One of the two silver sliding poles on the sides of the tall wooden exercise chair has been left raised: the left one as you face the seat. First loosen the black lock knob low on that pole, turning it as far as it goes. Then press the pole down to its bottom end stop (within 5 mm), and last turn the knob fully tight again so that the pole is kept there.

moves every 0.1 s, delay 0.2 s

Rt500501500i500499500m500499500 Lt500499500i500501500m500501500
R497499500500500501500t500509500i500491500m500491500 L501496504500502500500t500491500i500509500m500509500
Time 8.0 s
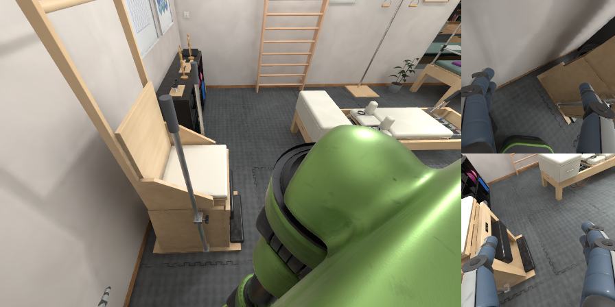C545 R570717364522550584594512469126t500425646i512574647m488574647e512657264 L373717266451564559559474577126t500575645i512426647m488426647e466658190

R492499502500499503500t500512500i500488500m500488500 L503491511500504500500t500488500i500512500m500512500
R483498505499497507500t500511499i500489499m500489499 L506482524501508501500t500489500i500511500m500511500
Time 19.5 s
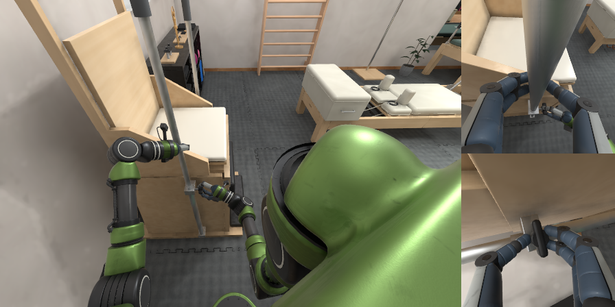C545 R461699383416534542531594485018t500481643i512517645m488514644e527659280 L447623383509559581599500489018t500518644i512484646m488481646e439628264

R501499499509497499500
R501500499517494498500
R501500499524492497500
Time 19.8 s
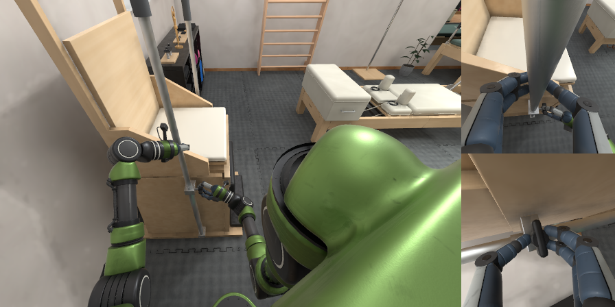C545 R461699383416534542531594487018t500481643i512517645m488515644e526659281 L447623383508559580599500489018t500518644i512484646m488481646e439628264

R501500499532490495500
R501501499537490494500
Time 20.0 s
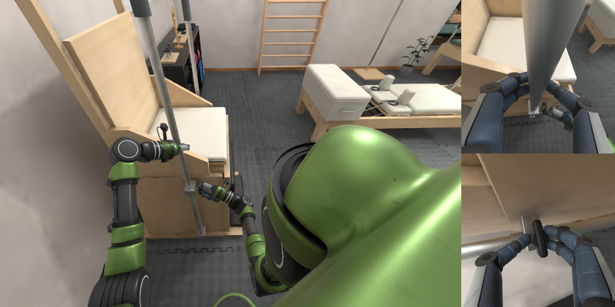C545 R461699383415532542532595493017t500482643i512517645m488515644e526659283 L447623383508559580599500489018t500518644i512484646m488481646e439628264

R501501499541490493500
R501501499542490492500
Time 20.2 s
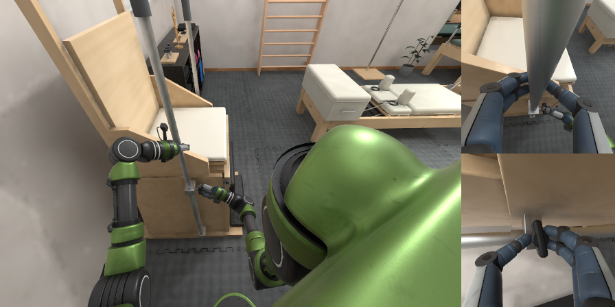C545 R461699383414527543534594509017t500482643i512517645m488515644e526658287 L447623383508559580599500489018t500518644i512484646m488481646e439628264

R501501499543491491500t500526488m500480491
R501501499543492490500
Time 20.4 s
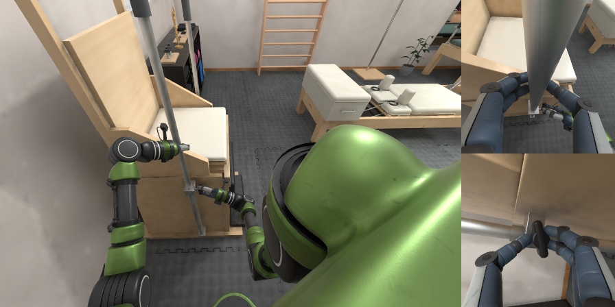C545 R461699384412520543536588531017t500482643i512517645m488515645e525657292 L447623383508559581599500489018t500518644i512484646m488481646e439628264

R501501500543494490500m500479489
R501501500543495490500
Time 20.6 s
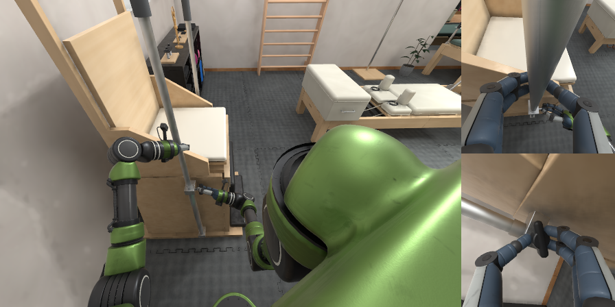C545 R461699383411514543537577552017t500482643i512517645m488515645e525656298 L447623383508559581599500489018t500518644i512484646m488481646e439628264

R501501500543496489500
R501501500544497489500
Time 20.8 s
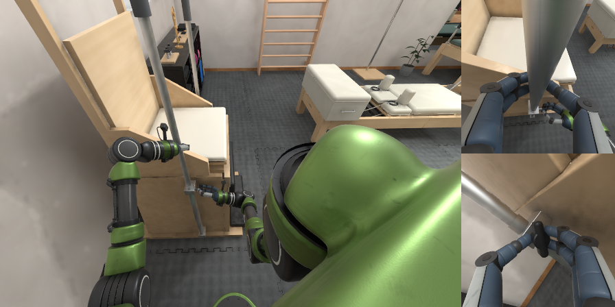C545 R461699383410508542538561570017t500482643i512517645m488516646e525655302 L447623383508559581599500489018t500518644i512484646m488481646e439628264

R501501500544499489500
R501501500544500490500i500479491m500477488
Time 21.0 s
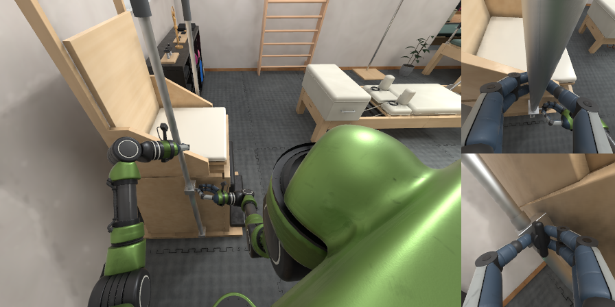C545 R461699383409503541539541582017t500482643i512516645m488516646e525654305 L447623383508559581599500489018t500518644i512484646m488481646e439628264

R501501500544502491500
R501501501544502491500
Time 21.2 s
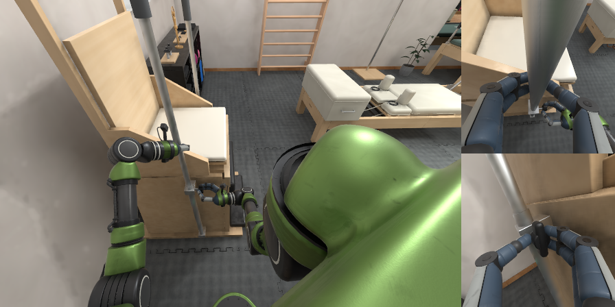C545 R461700383408498540539519590017t500482643i512516645m488516646e525654306 L447624383508559580599500489018t500518644i512484646m488481646e439628263

R501500501544503492500
R501500501545504492500
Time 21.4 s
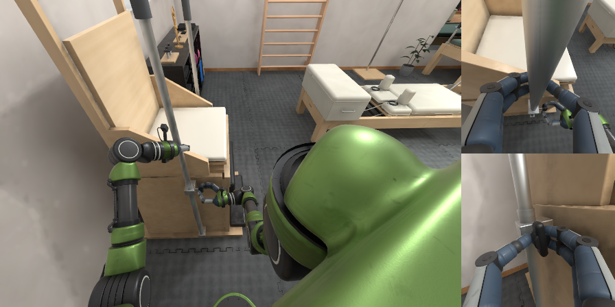C545 R461700383408492539539495592017t500482642i512516645m488516646e525654306 L447624383509559580599500489018t500518644i512484646m488481646e439628263

R501500501545505493500t500525489m500476486
R501500501545505494500
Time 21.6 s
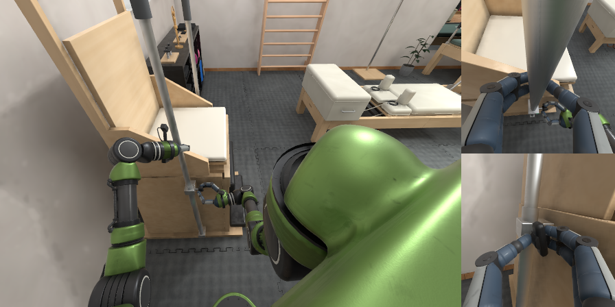C545 R461700383408487537539472588017t500483642i512516645m488516646e525654306 L447624383509559580599500489018t500518644i512484646m488481646e439628263

R501500501544505495500
R501500502543505495500 Lt500470484
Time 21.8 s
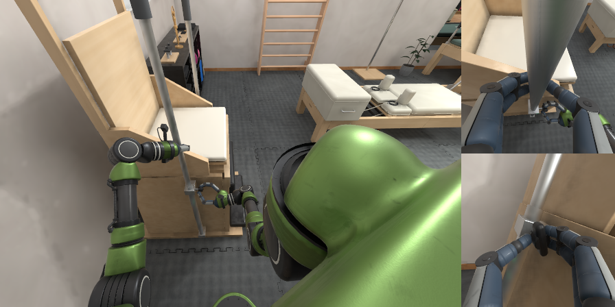C545 R461700383408481535539451578017t500483642i512516645m488517646e525654305 L447624383509559580599500489018t500518644i512484646m488481646e439628263

R501499502541505496500
R501499501537505497500
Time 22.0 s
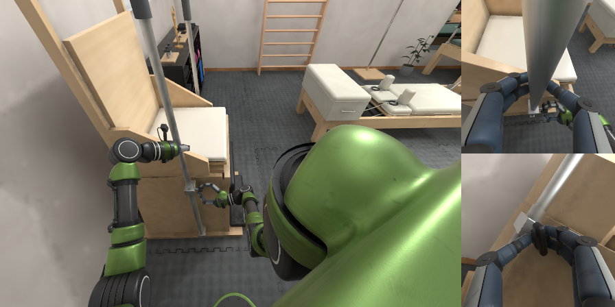C545 R461700383408475531539433563017t500483642i512515645m488517646e525654304 L447624383509559580599500489018t500518644i512484646m488481646e439628263

R501499501530505498500t500524490i500481492m500475486
R501498500523504498500
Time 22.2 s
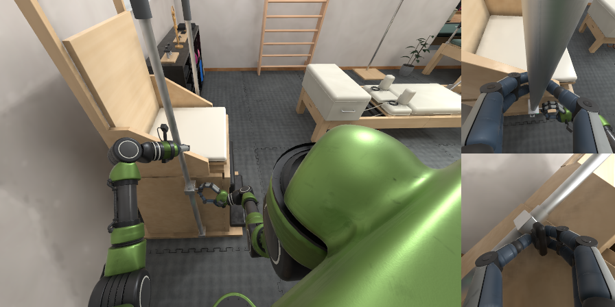C545 R461700383408471526539420546017t500483642i512515645m488516646e525654304 L447624383509559580599500489018t500518644i512484646m488481646e439628263

R501497499515503499500i500478490
hold
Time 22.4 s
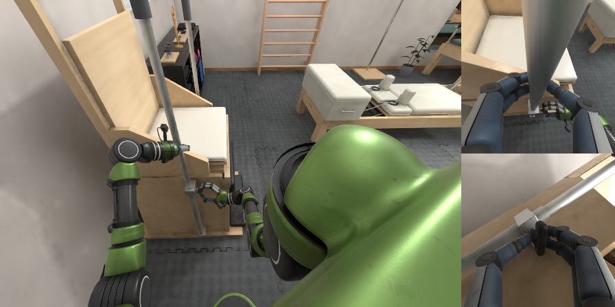C545 R461701383408468523538413530016t500483642i512517645m488515645e525654304 L447624383509559580599500489018t500518644i512484646m488481646e439628263

hold
hold
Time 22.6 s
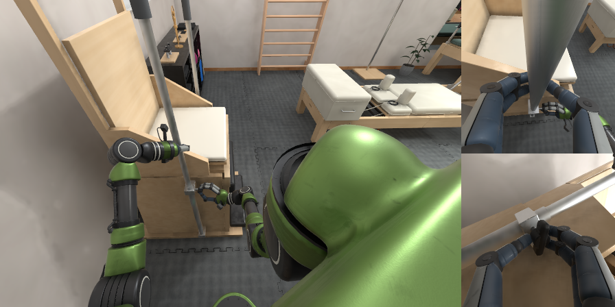C545 R461701383408467521537410522016t500483643i512518646m488514645e525654304 L447624383509559580599500489018t500518644i512484646m488481646e439628263

hold
L500501497
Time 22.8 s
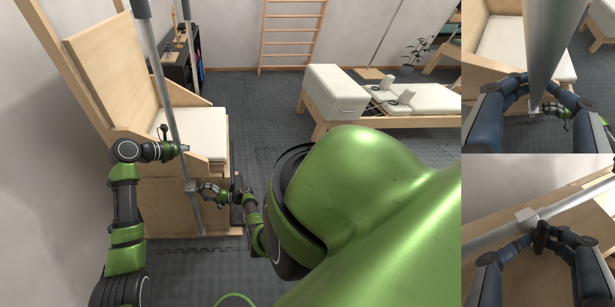C545 R461701383408467520537409520016t500482643i512518646m488513645e525654304 L447624382509559580599500489018t500518644i512484646m488481646e439628262

L500508497
L500522497
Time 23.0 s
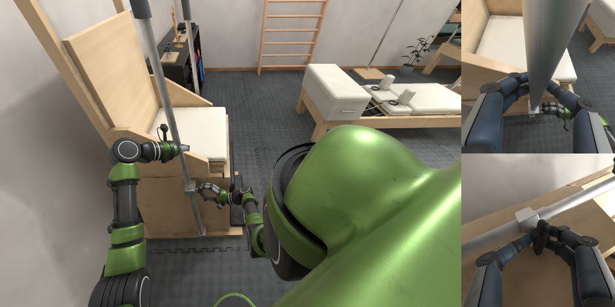C545 R461701383408467520537409519016t500482643i512518646m488513645e525654303 L447624382509559580599500489018t500518644i512484646m488481646e439628262

L499534497
L499545497
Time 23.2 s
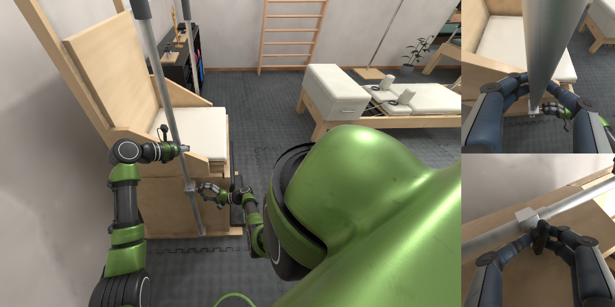C545 R461701383408467520537409519016t500482643i512518646m488513645e525654304 L447625382508559580599500489018t500518644i512484646m488481646e439629262

L499552497
R500497497 L499553497
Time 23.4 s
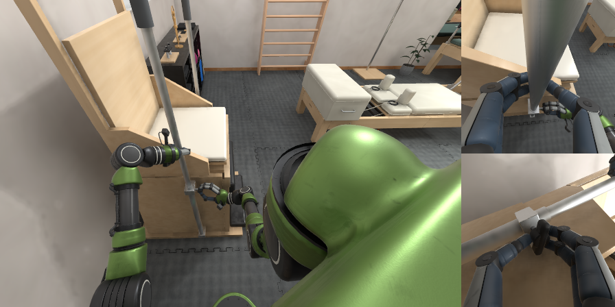C545 R461701383408467520537409519016t500482643i512518646m488513645e525654304 L447630382509559580599500489018t500518644i512484646m488481646e439630261

L499549497
Rt500523491i500476489m500478486 L499539497
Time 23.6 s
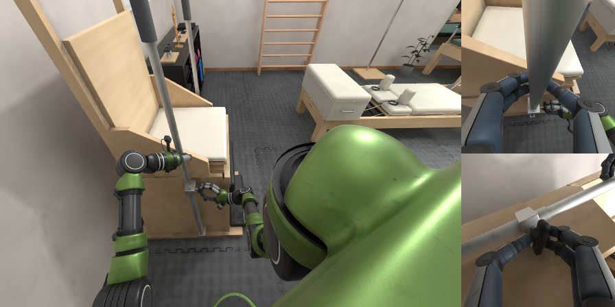C545 R461701383408467520537409519016t500482643i512518646m488513645e525654304 L447638383509559580599500489018t500518644i512485646m488481646e440633258

L499528497
L499516497
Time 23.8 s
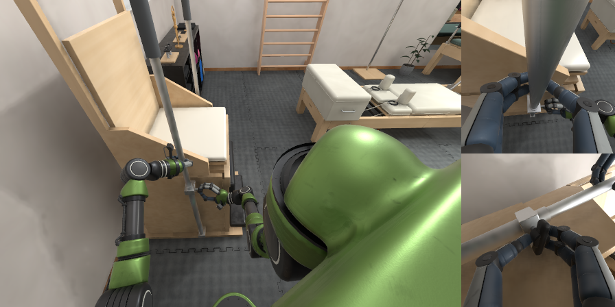C545 R461701383408467520537409519016t500482643i512518646m488513645e525654304 L447647383509559580599500489018t500518644i512485646m488481646e440635256

hold
hold
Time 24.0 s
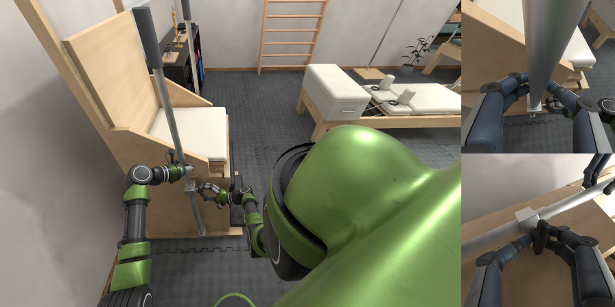C545 R461701384408467520537409519016t500482643i512518646m488513645e525654304 L447653383509559580599500489018t500518644i512485646m488481646e440636255

hold
R500497496497500501500
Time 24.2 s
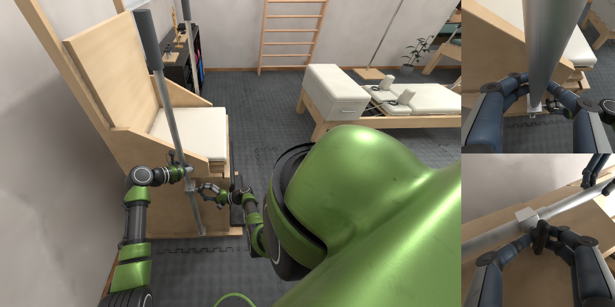C545 R461701384408467520537409519016t500482643i512517646m488513645e525654304 L447653383509558581599500489018t500518644i512485646m488481646e440636256

R500497496492500502500
R500497496484499502500
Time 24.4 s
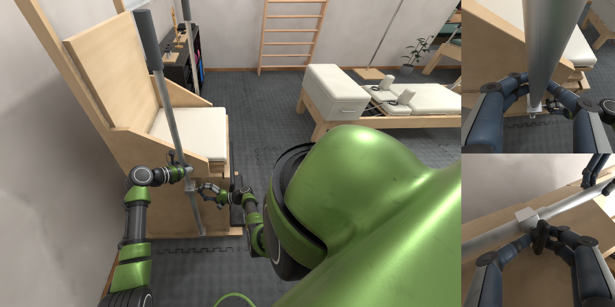C545 R461701384408467520537409519016t500482643i512517646m488513645e525654305 L447653383509558581599500489018t500518644i512485646m488481646e440636256

R500497496477499503500
R500496496469498504500
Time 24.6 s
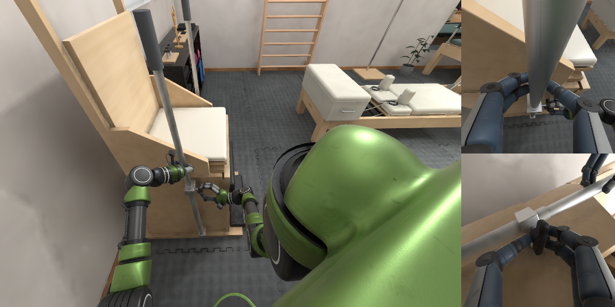C545 R461701384408468522537410524016t500482643i512517645m488513645e525654304 L447653383509558581599500489018t500518644i512485646m488481646e440636256

R500496496464498504500
R500495497461497505500
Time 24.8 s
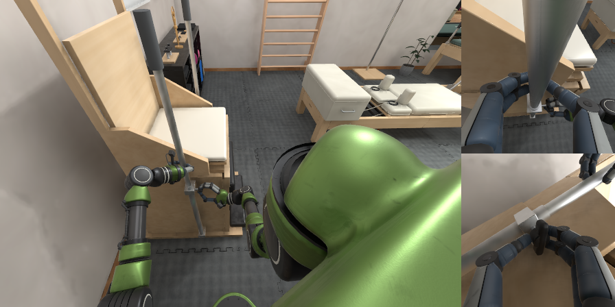C545 R461701384408470525537414535016t500482643i512517645m488514645e525654304 L447653383509558581599500489018t500518644i512485646m488481646e440636256

R500495497459497505500
R500495497459498506500t500523491i500477489m500476485
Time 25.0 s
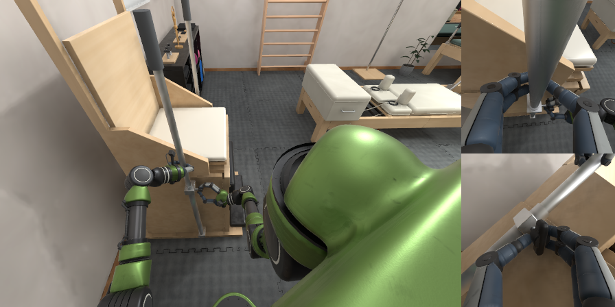C545 R461701384408474529538424552016t500482643i512517645m488514645e525654304 L447653383509558581599500489018t500518644i512485646m488481646e440636256

R500495498459498506500
R500495498459499507500
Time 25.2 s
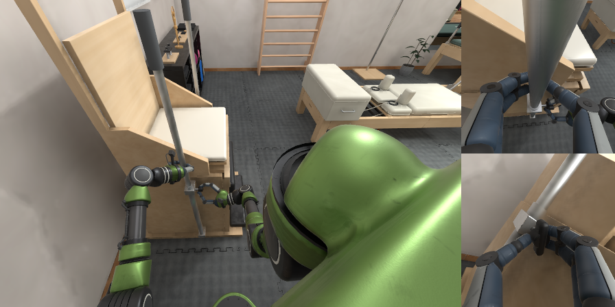C545 R461701383408480533538438569016t500482643i512517646m488514645e525654304 L447653383509558581599500489018t500518644i512485646m488481646e440636256

R500495499459499508500 Lt500470485i500525488
R500495499459500508500
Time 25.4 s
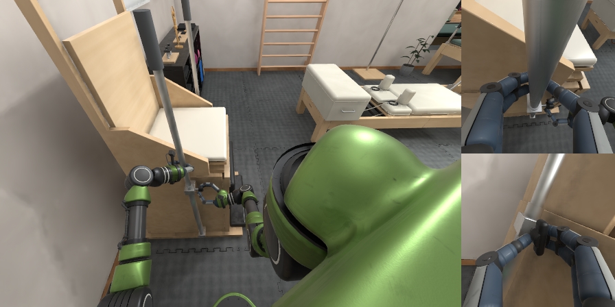C545 R461701383408485536539457581016t500482643i512517646m488514645e525654305 L447653383509558581599500489018t500518644i512485646m488481646e440636256

R500495500459500509500
R500495500459501509500
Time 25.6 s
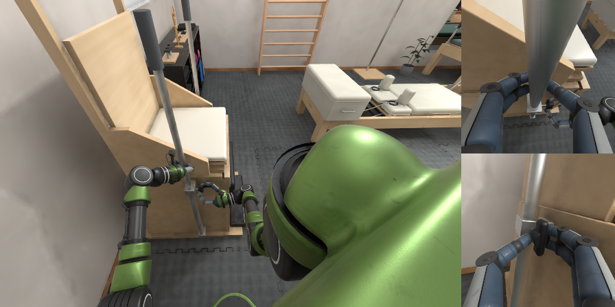C545 R461701383408491538539478589017t500482643i512517646m488514645e525654306 L447653383509558581599500489018t500518644i512485646m488481646e440636256

R501495500459502509500
R501495501459503509500
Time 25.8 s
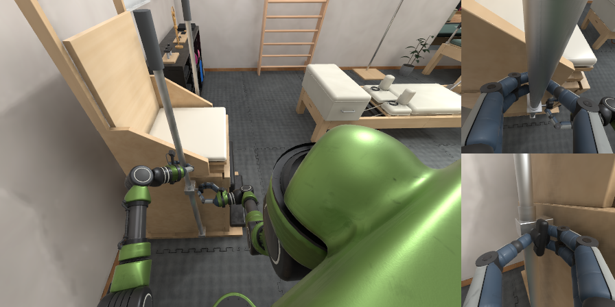C545 R461700383408496539539500592017t500482643i512517646m488514645e525654306 L447653383509558581599500489018t500518645i512485646m488481646e440636256

R501496501459504510500
R501496501459505510500t500522492i500476488
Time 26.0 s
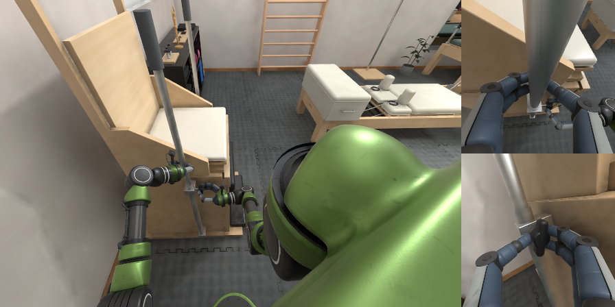C545 R461700383408501539539523589017t500482643i512518646m488514644e525654306 L447653383509558581599500489018t500518645i512485646m488481646e440636256

R500496501459507510500
R500496501460508509500
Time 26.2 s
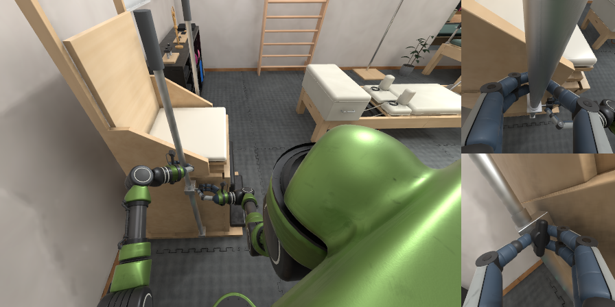C545 R461700383408506539538544581017t500482643i512517646m488514644e525654306 L447653383509558581599500489018t500518645i512485646m488481646e440636256

R500497501460509508500
R500497501460510508500
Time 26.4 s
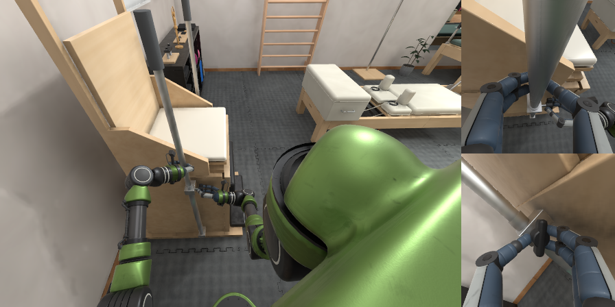C545 R461700383409510540537563568017t500482643i512517646m488513643e525655304 L447653383509558581599500489018t500518645i512485646m488481646e440636256

R500497501459512507500
R500497501459513507500
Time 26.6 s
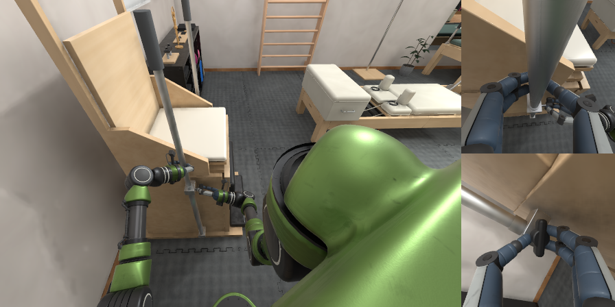C545 R461700383410516540536578551017t500482643i512517646m488513643e525656300 L447653384509558581599500489018t500518645i512485646m488481646e440636256

R500497501460514506500t500523491i500475487m500478488
R500497501463514504500
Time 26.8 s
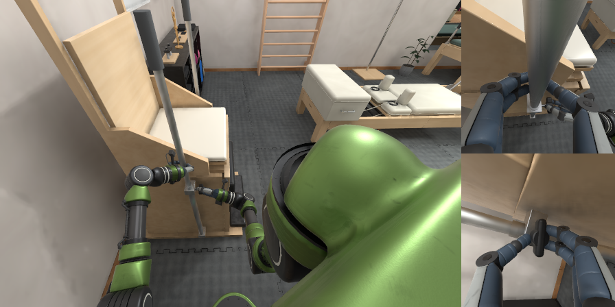C545 R461700383411521541535589530017t500481644i512517646m488513643e525657295 L447653384509558581599500489018t500518645i512485646m488481646e440636256

R500497501467513503500
R501498501473511502500
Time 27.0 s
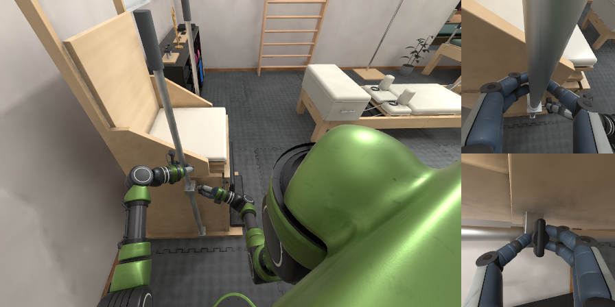C545 R461699383413527541533594508017t500482644i512517646m488513642e525658289 L447653384509558581599500489018t500518645i512485646m488481646e440636257

R501499500480509501500
R501499499487506500500
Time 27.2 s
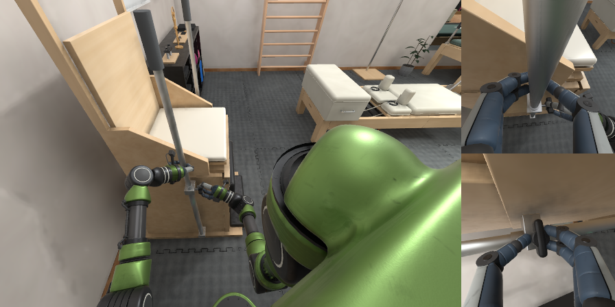C545 R461699384415533541532594489017t500482644i512516646m488515643e526659284 L447653384509558581599500489018t500518645i512485646m488481646e440636257

hold
R500499498
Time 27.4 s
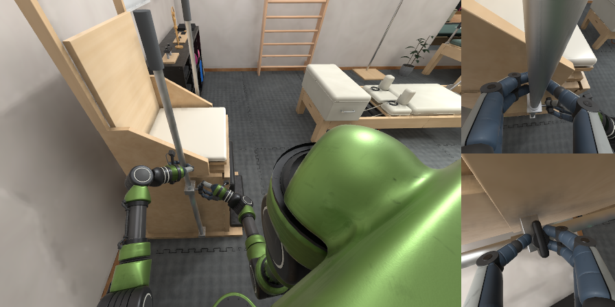C545 R461699384416537540530593477017t500482644i512515646m488516643e526659280 L447653383509558581599500489018t500518645i512485646m488481646e440636256

hold
hold
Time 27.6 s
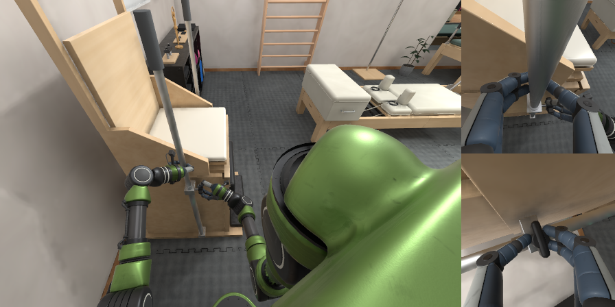C545 R461699384417538540529592475017t500482644i512515646m488516643e526659279 L447653383509558581599500489018t500518645i512485646m488481646e440636256

hold
R501499497t500511496i500488494m500486495 Lt500484494i500513495m500514496
Rt500499500i500501500m500499500 L499505496t500499500i500501500m500501500
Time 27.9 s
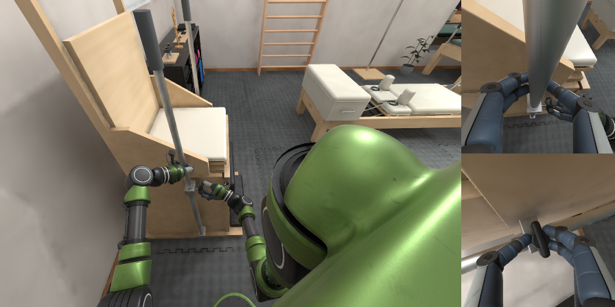C545 R461699384417538541529592475017t500482644i512515646m488516643e526659279 L447653383509558581599500489018t500518645i512485646m488481646e440636256

R502498497t500498500i500501500m500501500 L499504496t500501500i500499500m500499500
R504498496t500497500i500502499m500502500 L500503494t500502500i500497500m500497500
R508496493t500497500i500502499m500503500 L500497490t500502500i500497500m500496500
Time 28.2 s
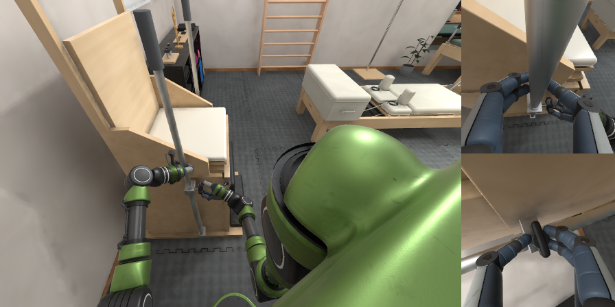C545 R461699384417538541529592474020t500481644i512517647m488518643e527659279 L447653383509558581599500489021t500521645i512484647m488481646e440636256

R514493490t500492501i500510499m500508501 L499491484t500507500i500490500m500492500
R524488484t500489501i500515499m500514502 L498483475t500514499i500483499m500489500
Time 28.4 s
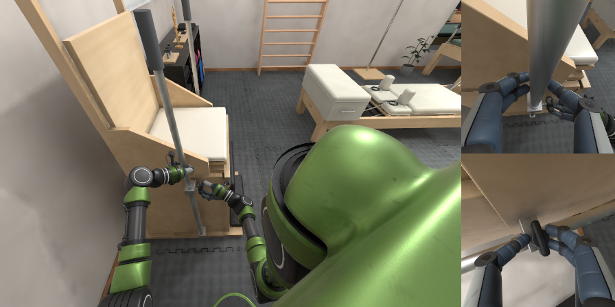C545 R462699383417538541530592474024t500479644i512520647m488519644e527659278 L447654382509558581599500489025t500522645i512482647m488479646e440636255

R532484478t500490501i500514499m500513502 L497477468t500511500i500486500
R536483472i500507500m500509502 L497474464t500505500i500493500m500494500
